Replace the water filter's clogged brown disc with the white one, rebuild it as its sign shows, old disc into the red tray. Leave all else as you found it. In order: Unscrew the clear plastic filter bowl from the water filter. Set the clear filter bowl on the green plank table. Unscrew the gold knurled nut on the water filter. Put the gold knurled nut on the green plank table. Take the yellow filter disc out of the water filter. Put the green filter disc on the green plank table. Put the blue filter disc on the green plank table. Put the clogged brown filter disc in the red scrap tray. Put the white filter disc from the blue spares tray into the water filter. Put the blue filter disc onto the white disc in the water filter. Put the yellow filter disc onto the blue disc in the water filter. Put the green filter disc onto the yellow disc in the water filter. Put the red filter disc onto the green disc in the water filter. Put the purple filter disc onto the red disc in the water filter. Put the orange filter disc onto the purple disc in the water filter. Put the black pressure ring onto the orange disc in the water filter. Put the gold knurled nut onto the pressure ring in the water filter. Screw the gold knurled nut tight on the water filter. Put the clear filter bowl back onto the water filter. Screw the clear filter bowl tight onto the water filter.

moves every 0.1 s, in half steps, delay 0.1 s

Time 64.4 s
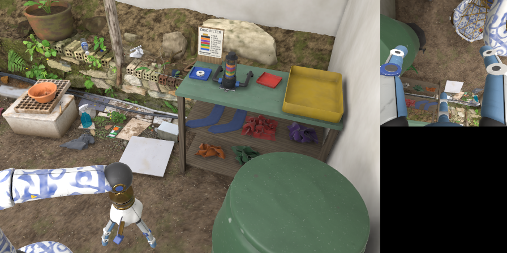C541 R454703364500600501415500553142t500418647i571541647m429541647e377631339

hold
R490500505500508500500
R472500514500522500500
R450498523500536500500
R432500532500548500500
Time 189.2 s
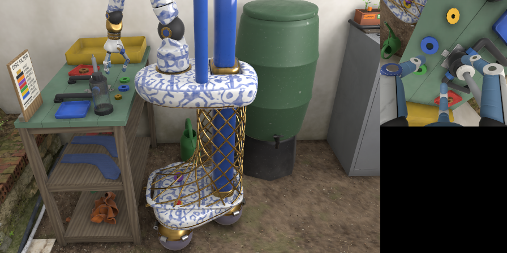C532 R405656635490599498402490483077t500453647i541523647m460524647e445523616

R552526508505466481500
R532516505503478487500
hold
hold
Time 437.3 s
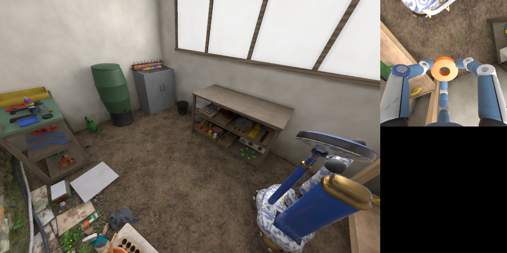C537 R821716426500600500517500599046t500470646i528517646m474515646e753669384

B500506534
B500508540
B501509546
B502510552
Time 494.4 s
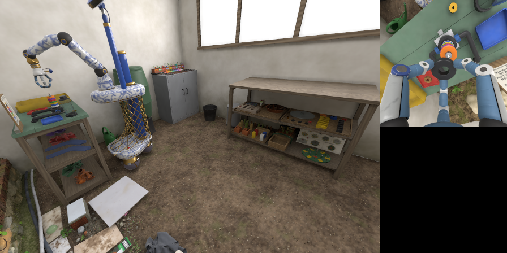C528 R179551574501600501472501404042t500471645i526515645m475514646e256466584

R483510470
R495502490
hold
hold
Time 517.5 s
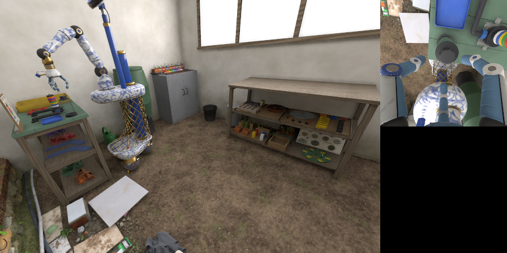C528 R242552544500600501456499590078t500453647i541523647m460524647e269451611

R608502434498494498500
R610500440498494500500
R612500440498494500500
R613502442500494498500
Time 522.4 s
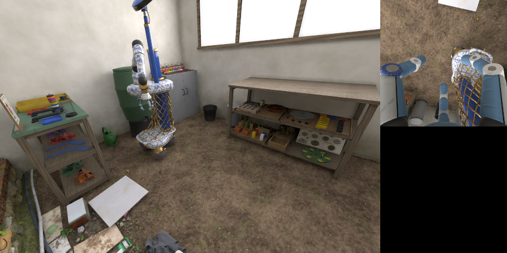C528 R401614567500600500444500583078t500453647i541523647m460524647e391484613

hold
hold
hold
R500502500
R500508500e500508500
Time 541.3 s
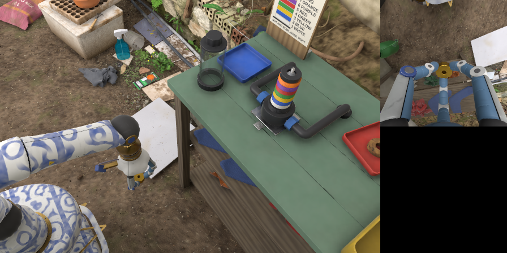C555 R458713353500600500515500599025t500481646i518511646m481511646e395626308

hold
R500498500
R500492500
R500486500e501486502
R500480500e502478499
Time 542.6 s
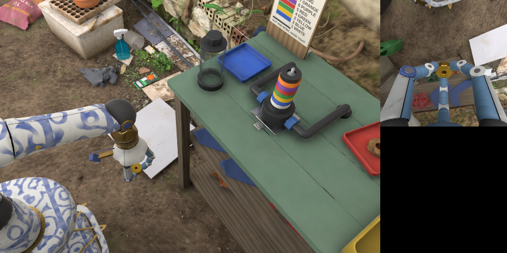C555 R458696353500600500515500599025t500481646i518510646m481511646e394609308

R500458500e502458499
R500456500e500458500
R500458500e500458500
R500458500e500458500
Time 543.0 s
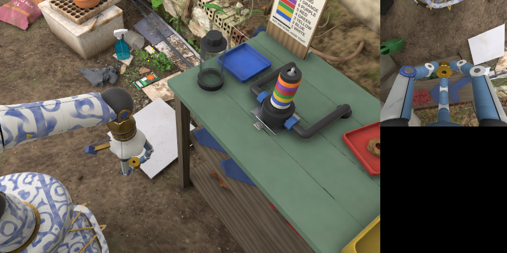C555 R458687353500600500515500599025t500481646i518510646m481511646e394599308

R500458500e500458500
R500458500e502458499
R500458500e500458500
R500454500e498458501
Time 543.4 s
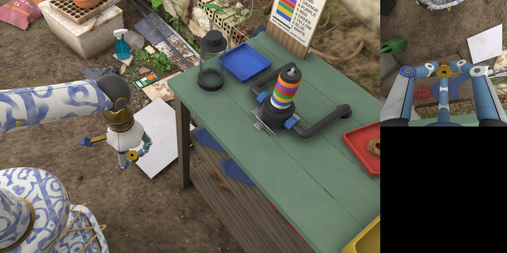C555 R458678353500600500515500599025t500481646i518510646m481511646e394590308

R500456500e500458500
R500460500e502458499
R500458500i474486484m526484484e500458500
R500456500e500458500
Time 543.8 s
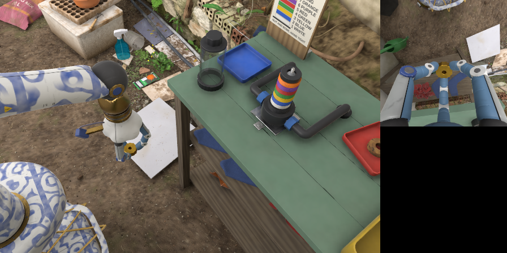C555 R458667353500600500515500599025t500481646i518510646m481511646e394581308

R500458500e500458500
R500456500e500458500
R500458500e500458500
R500460500e500458500
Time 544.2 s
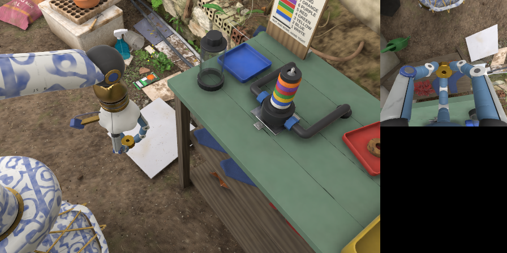C555 R458659353500600500515500599025t500481646i518511646m481511646e394572308

R500458500e500458500
R500456500e500458500
R500456500e500458500
R500458500e500458500
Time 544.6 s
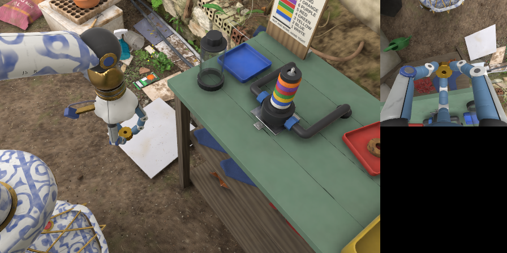C555 R458650353500600500515500599025t500481646i518511646m481511646e394563308

R500458500e500458500
R500458500e500458500
R500456500e500458500
R500458500e500458500
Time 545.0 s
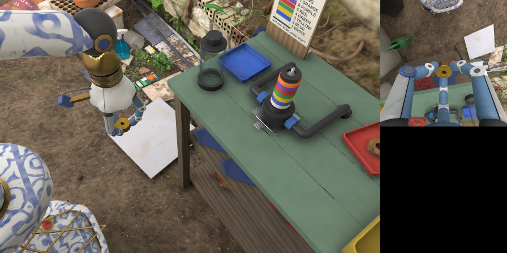C555 R458641353500600500515500599025t500481646i518511646m481511646e394553308

R500456500e498458501
R500458500e500460500
R500462500e500460500
R500458500e500460500
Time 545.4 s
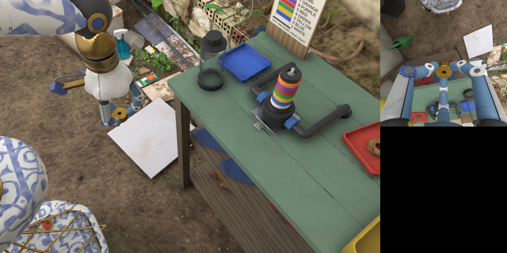C555 R458632353500600500515500599025t500481646i518511646m481511646e394545308

R500458500e500460500
R500460500e500460500
R500460500e500460500
R500460500e500460500
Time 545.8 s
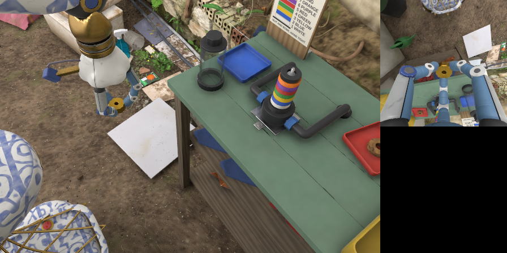C555 R458623354500600500515500599025t500481646i518511646m481511646e394536308

R499462498e502460499
R500468500e503460497
R500474500e504466499
R500480500e502478499
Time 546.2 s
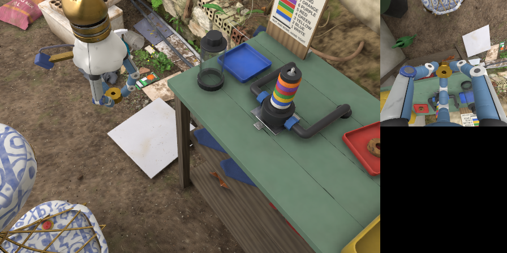C555 R458616353500600500515500599025t500481646i518511646m481511646e395527308

R500488500e500488500
Re498496501
hold
hold
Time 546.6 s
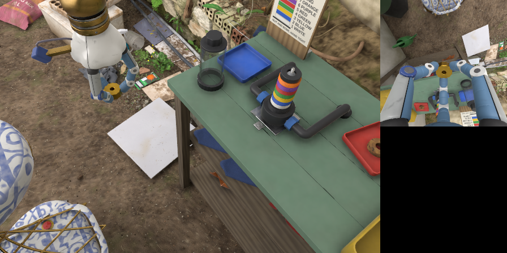C555 R458614353500600500515500599025t500481646i518511646m481511646e395526308

hold
R500496500
R500486500e500488500
R500472500e500472500
R500460500e500460500
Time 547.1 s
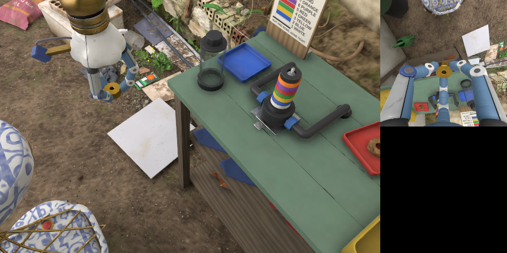C555 R458612353500600500515500599025t500481646i518511646m481511646e395523308

R498460501e499460498
R498470501e499468498
R500486500e500484500
Re500498500
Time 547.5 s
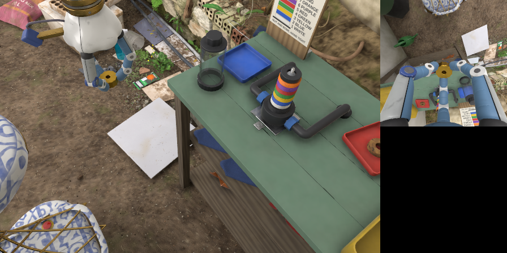C555 R458605354500600500515500599025t500481646i518511646m481511646e395517308

R500498500
hold
hold
hold
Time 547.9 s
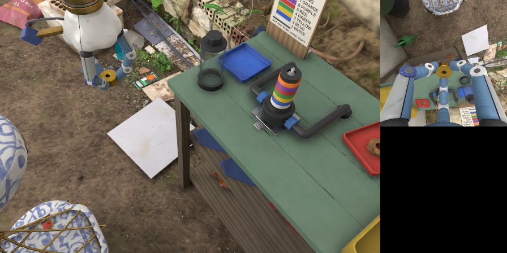C555 R458605354500600500515500599025t500481646i518511646m481511646e395517308

B503499500
Rm527486483 B508498500
B514497501
B519496501
B524495501
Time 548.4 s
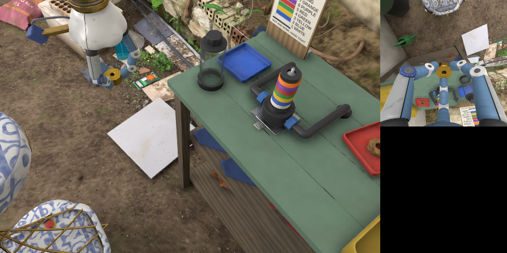C555 R462604355500600500515500599025t500481646i518511646m481511646e400517310

B528493501
B533492501
B537492502
B540491502
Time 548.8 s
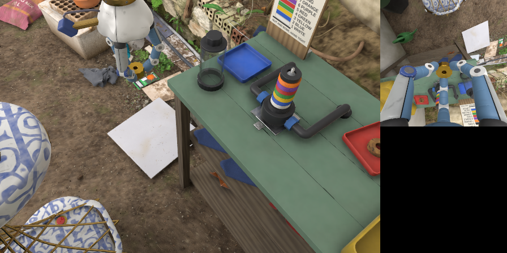C555 R474604360500600501515500599025t500481646i518511646m481511646e414517315

B542490502
B545490502
B546490502
B546490501
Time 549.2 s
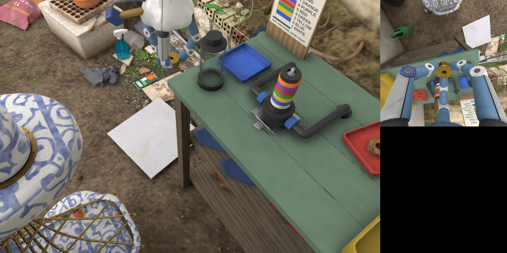C555 R492604368500600500514500599025t500481646i518511646m481511646e432517323

R499498498 B545490501
B545490502
B544490502
B542490502
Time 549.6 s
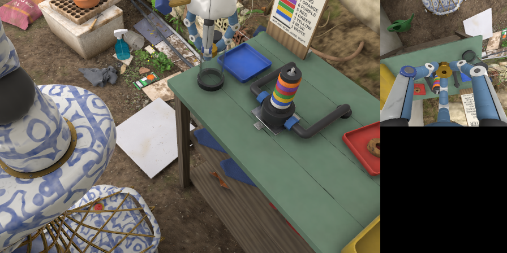C555 R510604376500600500514500599025t500481646i518511646m481511646e451517330

B538491502
Rt499519490m526484483 B535492502
B532493501
B527494501
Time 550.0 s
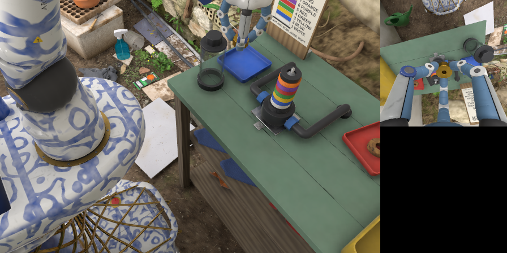C555 R526604383500600500513500599025t500481646i518511646m481511646e466517336

B522495501
B517496501
B511497500
B506499500
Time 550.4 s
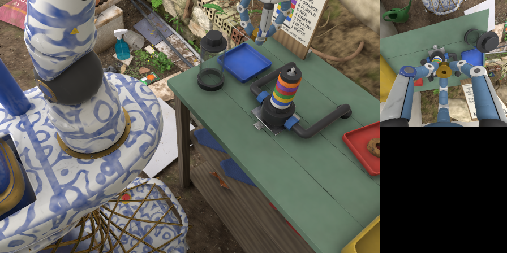C555 R534605387500600500513500599025t500481646i518511646m481511646e473517339

hold
hold
hold
hold
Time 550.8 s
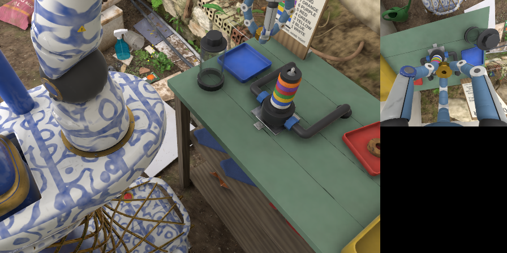C555 R535604387500600500513500599025t500481646i518511646m481511646e473517340

hold
R515504500500470500500
R529510498500440500500
R535514499500426500500
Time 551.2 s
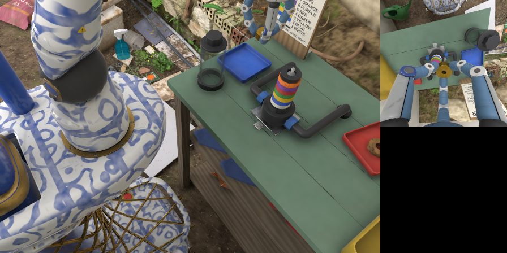C555 R537605387500600500497500600025t500481646i518511646m481511646e478519337

R535514500500422500500
R535514500500420500500e558536469
R537516498500420500500e556538470
R537516498500420500500e551538475
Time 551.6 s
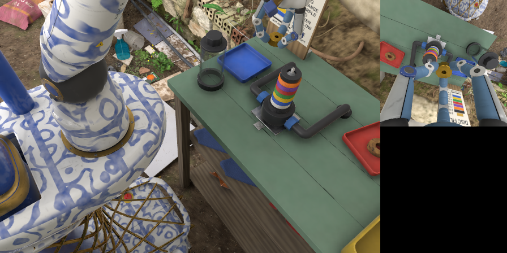C555 R545608387499600500442499582025t500481646i518511646m481511646e490527331

R535514500499420498500e548538478
R533514499499420498500
R532516497500420500500
R529520498500420500500
